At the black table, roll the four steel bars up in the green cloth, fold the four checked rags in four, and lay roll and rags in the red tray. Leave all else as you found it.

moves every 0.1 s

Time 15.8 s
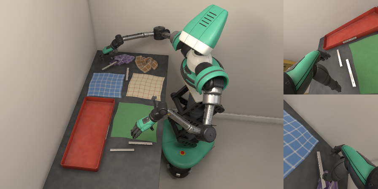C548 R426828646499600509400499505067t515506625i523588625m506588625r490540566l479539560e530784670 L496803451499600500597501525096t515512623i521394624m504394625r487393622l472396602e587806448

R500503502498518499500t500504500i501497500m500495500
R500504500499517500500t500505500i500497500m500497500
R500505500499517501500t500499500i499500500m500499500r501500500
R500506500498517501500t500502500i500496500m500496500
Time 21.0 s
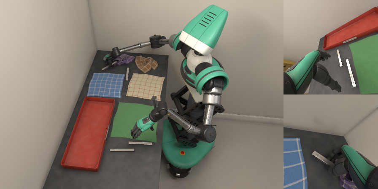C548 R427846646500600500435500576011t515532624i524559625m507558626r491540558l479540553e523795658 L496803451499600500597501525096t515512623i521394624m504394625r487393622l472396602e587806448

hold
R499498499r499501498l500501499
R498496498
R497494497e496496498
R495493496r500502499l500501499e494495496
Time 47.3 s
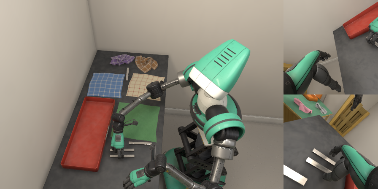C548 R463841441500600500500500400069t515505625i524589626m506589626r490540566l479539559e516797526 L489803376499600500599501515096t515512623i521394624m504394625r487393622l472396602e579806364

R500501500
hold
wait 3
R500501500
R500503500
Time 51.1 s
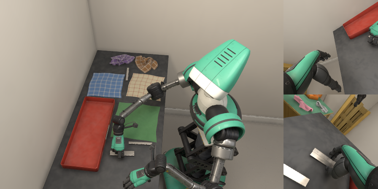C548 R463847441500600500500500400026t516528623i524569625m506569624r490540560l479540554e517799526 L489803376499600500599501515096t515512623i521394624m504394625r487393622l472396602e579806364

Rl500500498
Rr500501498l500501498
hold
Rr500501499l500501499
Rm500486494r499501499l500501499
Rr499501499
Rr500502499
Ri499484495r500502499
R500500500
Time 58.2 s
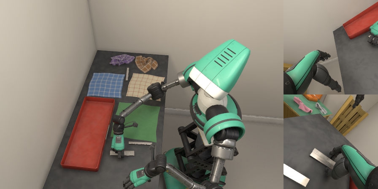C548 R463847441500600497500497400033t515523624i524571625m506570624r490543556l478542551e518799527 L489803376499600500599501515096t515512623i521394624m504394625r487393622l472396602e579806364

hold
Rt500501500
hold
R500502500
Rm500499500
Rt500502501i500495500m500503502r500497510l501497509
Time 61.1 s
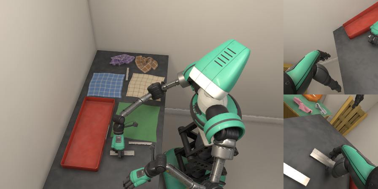C548 R463847441500600496500496400026t515528624i523569625m506569624r490542556l478541551e518800527 L489803376499600500599501515096t515512623i521394624m504394625r487393622l472396602e579806364

Rr499501499
Rr500501499
hold
Rr500501500
hold
hold
hold
Ri499482495
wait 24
Ri497481494
hold
hold
hold
hold
hold
hold
Rm499487496
hold
hold
Rm500487495
hold
hold
hold
hold
hold
hold
hold
hold
hold
R501502499
R501501499
R501499498
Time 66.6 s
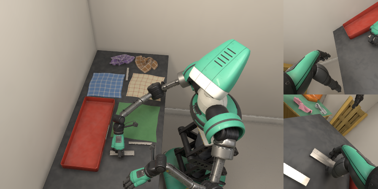C548 R463846441500600496500496400026t515528624i524569625m506569625r490543556l478542551e518800527 L489803376499600500599501515096t515512623i521394624m504394625r487393622l472396602e579806364

R501497498
R500495499
R500494499
R500493500t504532487
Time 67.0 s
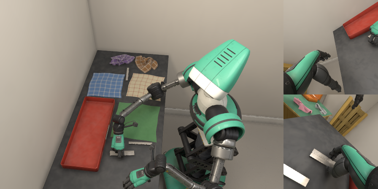C548 R463846441500600496500496400026t514528624i524569625m506570625r490543556l478542551e518800527 L489803376499600500599501515096t515512623i521394624m504394625r487393622l472396602e579806364

R501494500
hold
hold
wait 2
Rt505532487
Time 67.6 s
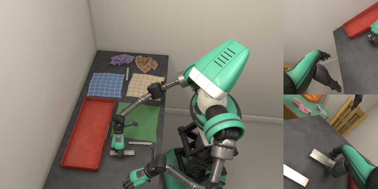C548 R463845441500600496500496400026t514528624i524569625m506570625r490543556l478542551e518799527 L489803376499600500599501515096t515512623i521394624m504394625r487393622l472396602e579806364

hold
hold
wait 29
R500496500500501500500
R501494501
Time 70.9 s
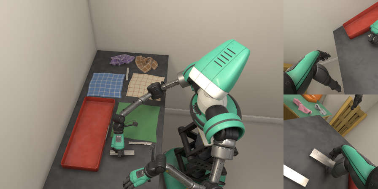C548 R463844441500600496499496400026t515528624i524569625m506569625r490543556l478542551e518799527 L489803376499600500599501515096t515512623i521394624m504394625r487393622l472396602e579806364

R501490503500502500500
R501489505500503500500
R502489510500507500500
R503490514500510500500
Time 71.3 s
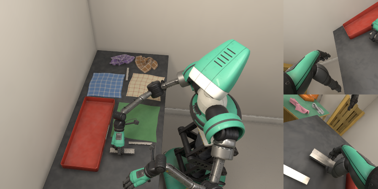C548 R464841444500600496492496400026t515528624i524569625m506569625r490543556l478542551e518799531 L489803376499600500599501515096t515512623i521394624m504394625r487393622l472396602e579806364

R504493519500514500500
R505496523499517500500
R506499526500519499500
R506498527500520499500
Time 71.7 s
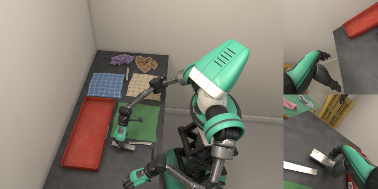C548 R465840453499600496469496405026t515528624i524569625m506569625r490543556l478542551e521802543 L489803376499600500599501515096t515512623i521394624m504394625r487393622l472396602e579806364

R506498526500520500500
R506499526500519500500
R506499526500519500500
R505499526500520500500
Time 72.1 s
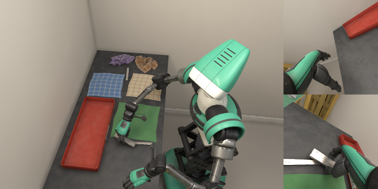C548 R468840463497600496445496417026t515528624i524569625m506569625r490543556l478542551e526804554 L489803376499600500599501515096t515512623i521394624m504394625r487393622l472396602e579806364

R506499526500520500500e512500524
R506499527500520500500
R506499527500519499500
R505499526500520499500
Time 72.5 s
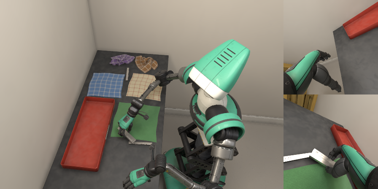C548 R470840474497600497424495435026t515528624i524569625m506569625r490543556l478542551e532805563 L489803376499600500599501515096t515512623i521394624m504394625r487393622l472396602e579806364

R505499526500520500500
R505499526500520500500
R506499527500519500500
R506499526500520500500
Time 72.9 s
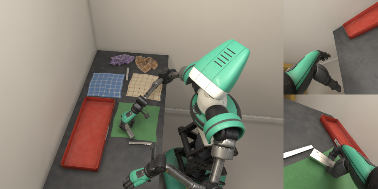C548 R472841485496600497409495458026t515528624i524569625m506569625r490543556l478542551e537806569 L489803376499600500599501515096t515512623i521394624m504394625r487393622l472396602e579806364

R505499526501520500500
R505499526501520499500
R505499526500519499500
R506499526500519499500
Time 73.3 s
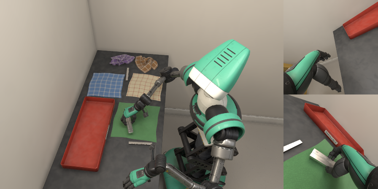C548 R474841495496600499401496484026t515528624i524569625m506569625r490543556l478542551e541806573 L489803376499600500599501515096t515512623i521394624m504394625r487393622l472396602e579806364

R505499526500520500500
R505499525501519500500
R504501521501516500500e505497506
R503502516501512500500
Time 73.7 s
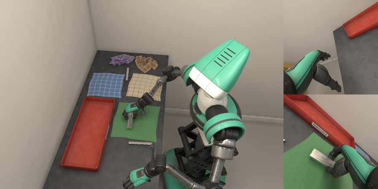C548 R475841505495600500400495509026t515528624i524569625m506569625r490543556l478542551e544806576 L489803376499600500599501515096t515512623i521394624m504394625r487393622l472396602e579806364

R502505510500508500500
R502507506500504499500
R501507502
R500506500
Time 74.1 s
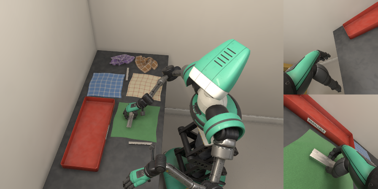C548 R476844507496600500401496514026t515528624i524569625m506569625r490543556l478542551e546806577 L489803376499600500599501515096t515512623i521394624m504394625r487393622l472396602e579806364

R501504499
R501501500
hold
R500499500
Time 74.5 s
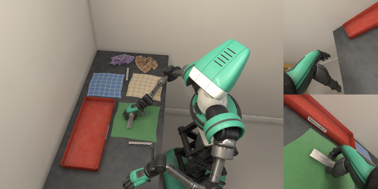C548 R476846507496600501401496514026t515528624i524569625m506569625r490543556l478542551e546806577 L489803376499600500599501515096t515512623i521394624m504394625r487393622l472396602e579806364

hold
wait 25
Ri497480493
hold
hold
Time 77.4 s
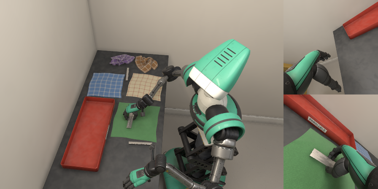C548 R476846507496600501401496514026t515528624i524569625m506569625r490543556l478542551e546806577 L489803376499600500599501515096t515512623i521394624m504394625r487393622l472396602e579806364

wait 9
R501499500
hold
R501500500t504532488
hold
Ri498481494
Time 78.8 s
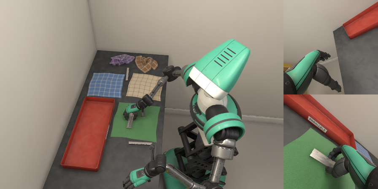C548 R476846507496600501401496514026t515528624i524569625m506569625r490543556l478542551e546807577 L489803376499600500599501515096t515512623i521394624m504394625r487393622l472396602e579806364

hold
hold
Rt503525492i498485496m499490497
Rt501509498i499495499m500496499
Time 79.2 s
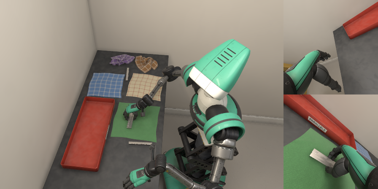C548 R476846507496600501401496514027t515528625i524569625m506569625r490543556l478542551e546807577 L489803376499600500599501515096t515512623i521394624m504394625r487393622l472396602e579806364

Rt500499500i500501500m500501500
Rt500499500i500501500m500501500
Rt500499500i500502500m500502500
Rt500499500i500502500m500502500
Rt500494500i500505500m500505500r500499501l500499501
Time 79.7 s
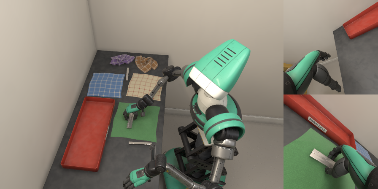C548 R476846507496600501401496514032t515525625i524572626m506572625r490543556l478542551e546806577 L489803376499600500599501515096t515512623i521394624m504394625r487393622l472396602e579806364

Rt500492500i500505500m500506500r500500503
Ri499503500m500503500r500498505l501498505
Rt500497500i499500500m500499500r500499503l501499504
Rr500497504l501498504
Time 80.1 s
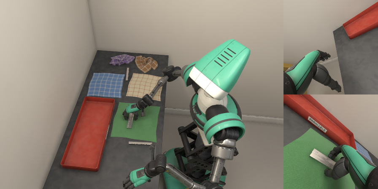C548 R476846507496600501401496514044t515518625i524576626m506576625r490541560l479539555e546806577 L489803376499600500599501515096t515512623i521394624m504394625r487393622l472396602e579806364

Ri500499500r500498504l501499503
hold
Rr500500502
Rr500501502l500500501
hold
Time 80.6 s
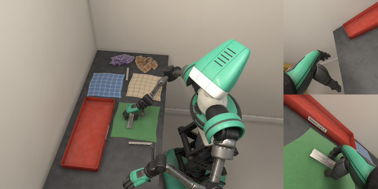C548 R476846507496600501401496514043t515518625i524575626m506575625r490540565l479538559e546806577 L489803376499600500599501515096t515512623i521394624m504394625r487393622l472396602e579806364

R500498500t500501500
R500496500l500501501
R500492500
R500488500
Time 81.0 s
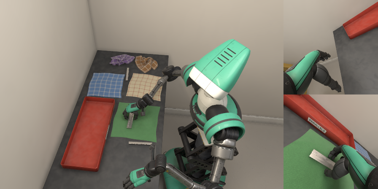C548 R476844507496600501401496514042t515518625i524575626m506575625r490540566l479539560e546806577 L489803376499600500599501515096t515512623i521394624m504394625r487393622l472396602e579806364

R500484503
R499482508
R498484518500500499500
R498489529
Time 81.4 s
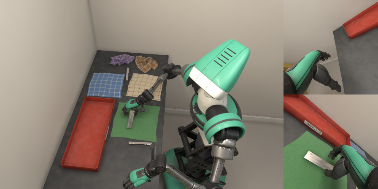C548 R476838511497600501401497514042t515518625i524575626m506575625r490540566l479539560e546803579 L489803376499600500599501515096t515512623i521394624m504394625r487393622l472396602e579806364

R497494542500499499500t500501500i500499500m500499501
R496496551m500499501
R496498556500498499500t500502500i500498500m500499500
R496499558e525446532
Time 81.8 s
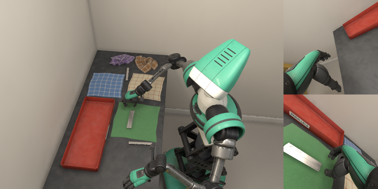C548 R474836531498600500401498512039t515520625i524574626m506574626r490540566l479539560e555791592 L489803376499600500599501515096t515512623i521394624m504394625r487393622l472396602e579806364

R495499558m500499500
R495498558500499500500m500499500
R496498557500498499500t500501500i500499500m500498500
R496498558
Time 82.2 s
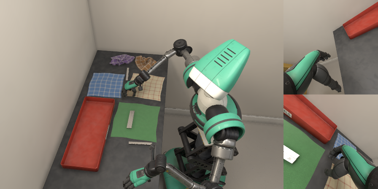C548 R472836551498600501401498510038t515520625i524573626m506573626r490540566l479539560e563767600 L489803376499600500599501515096t515512623i521394624m504394625r487393622l472396602e579806364

R496499558t500502500i500498500
R496499558499499500500i500499500
R495499557500498500500i500499500m500499500
R495498558
